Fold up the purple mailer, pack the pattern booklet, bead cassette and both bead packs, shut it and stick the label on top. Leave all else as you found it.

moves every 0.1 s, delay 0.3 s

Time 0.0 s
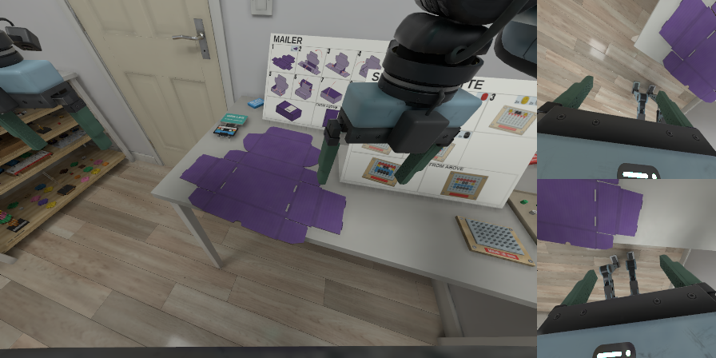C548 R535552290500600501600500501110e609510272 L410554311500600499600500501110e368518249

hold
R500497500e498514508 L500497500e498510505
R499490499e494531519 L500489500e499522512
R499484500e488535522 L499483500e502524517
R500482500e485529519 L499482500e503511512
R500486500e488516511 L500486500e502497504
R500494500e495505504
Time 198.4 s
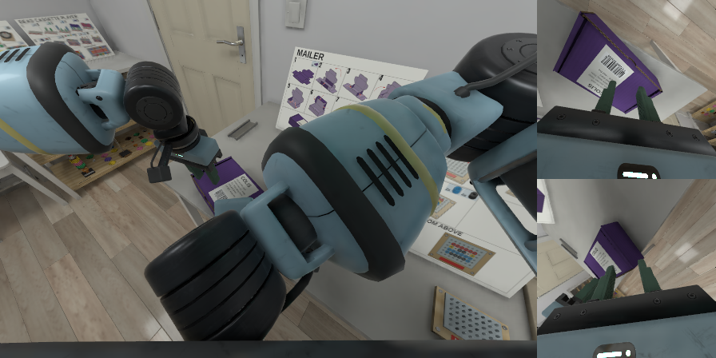C548 R488580284494582557509557419040e557523291 L464588316505599516407499537037e391528278

L500518500e502506502
L499512500
L499510500
L499499501
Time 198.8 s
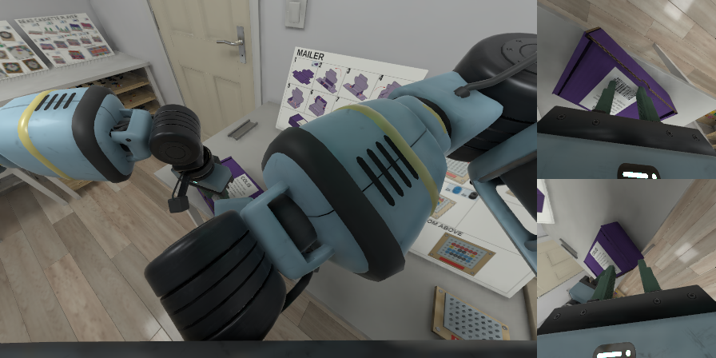C548 R488580284494582557509557419040e557523291 L467598313506599516407499537036e392533279

L498488506
L496485521
L494492535
L493501540e510503507
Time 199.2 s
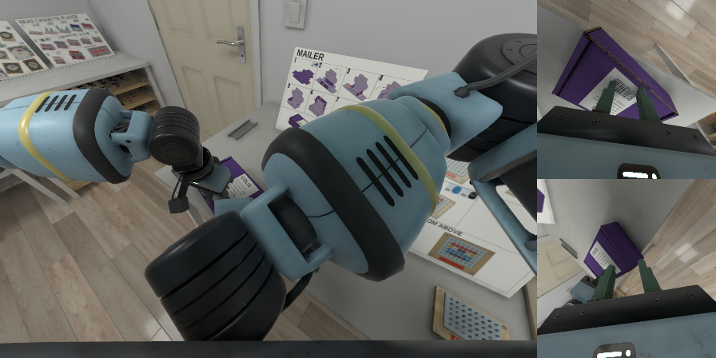C548 R488580284494582557509557419040e557523291 L466597314506599515407500537037e392531279

L494505537500500500500e511503507
L496513522e507507505
L499518508e503509503
L504513506
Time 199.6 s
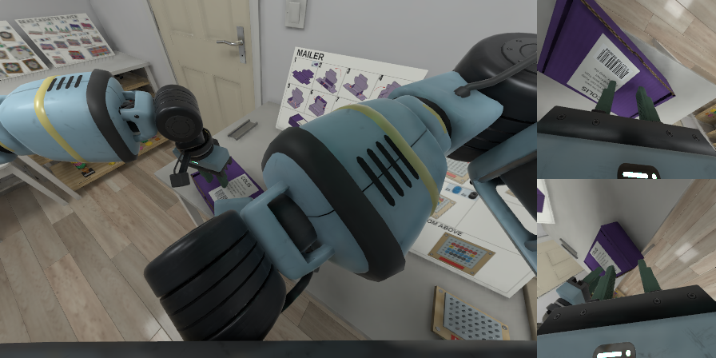C548 R488580284494582557509557419040e557523291 L464595329506599515407499537037e396532281

L507510510
L508510513
L509510513
L508510512
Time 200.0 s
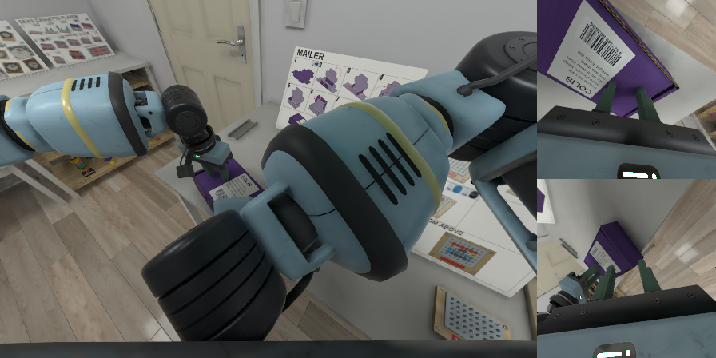C548 R488580284494582557509558419040e557523292 L464598334506599516407500538036e398534284

L508511512
L505511508
L502508504
L501498502
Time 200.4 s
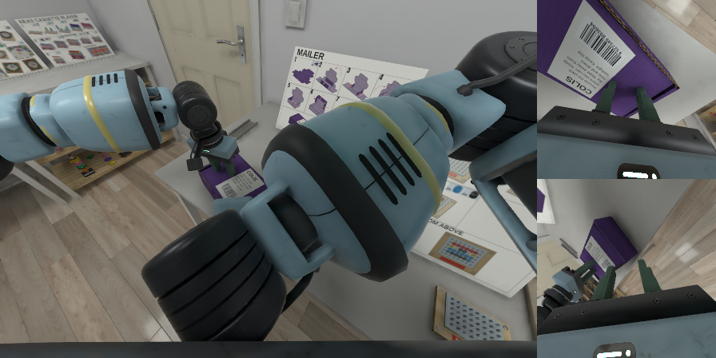C548 R488580284494582557509558419040e557523292 L468598339506599515407500538036e403534286

L499484502
L494472504e497485497
L486468504e493482494
L477469507500500500500
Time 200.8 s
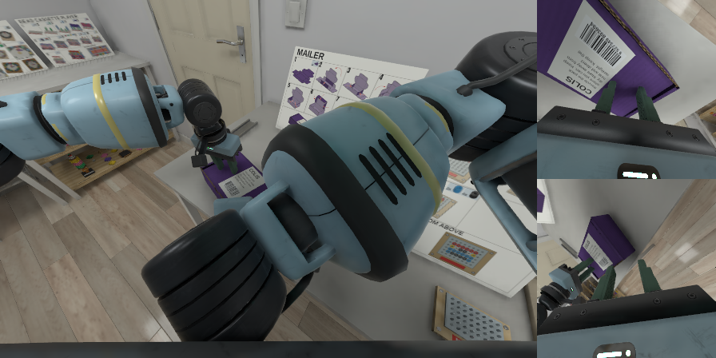C548 R488580284494582557509557419040e557523291 L469596340506599515407500537037e404533286

R500501500 L471471510
L470471511
L473473509
L483483505
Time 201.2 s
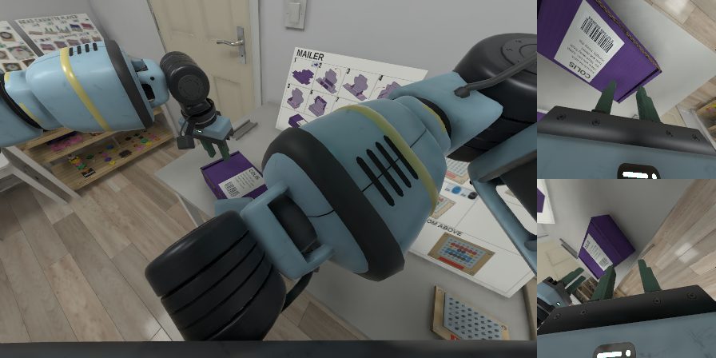C548 R488580284494582557509557419040e557523292 L461584343506599516407499537037e399528283

L494495502
hold
hold
hold
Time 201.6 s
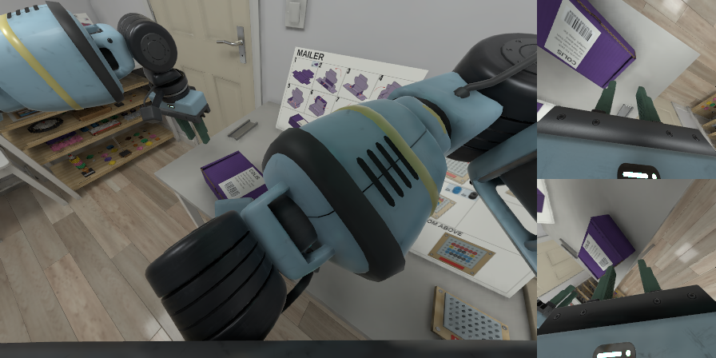C548 R489580284494582557509557419040e557523292 L452574346506599515407500537037e397526281

hold
hold
hold
hold
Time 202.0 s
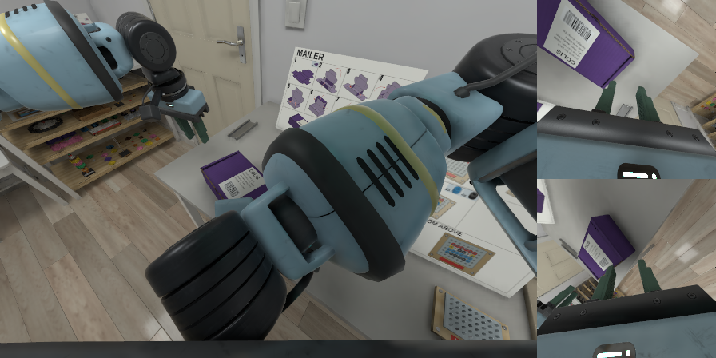C548 R489580284494582557509557419040e557523291 L452574346506599515407499537037e397526281

hold
hold
hold
hold
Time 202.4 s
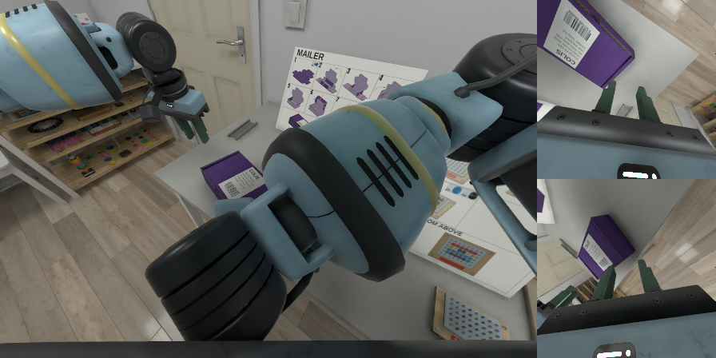C548 R489580284494582557509557419040e557523291 L452575346506599515407499537037e397526281

done
